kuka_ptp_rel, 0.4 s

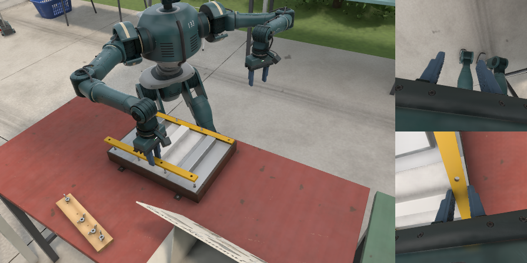R joints 92 45 -89 72 -89 92 -4, 560 -314 109, 0 0 -100, 51 -86 0, 24. L joints 92 59 -81 120 96 -98 59, 387 235 144, 1 0 -100, -4 -100 0, 57. Torso joints 320. Base. Camera 1261 -474 842, -68 32 -66, 46 89 -5

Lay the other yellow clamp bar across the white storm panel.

R: PTP_REL {A1 -0.90, A2 -1.26, A3 -0.21, A4 -0.87, A5 -0.36, A6 -0.97, A7 0.36}
R: GRIP(0.0)
L: PTP_REL {A1 -0.05, A2 0.06, A3 -0.01, A4 -0.06, A5 -0.03, A6 0.05, A7 -0.12}
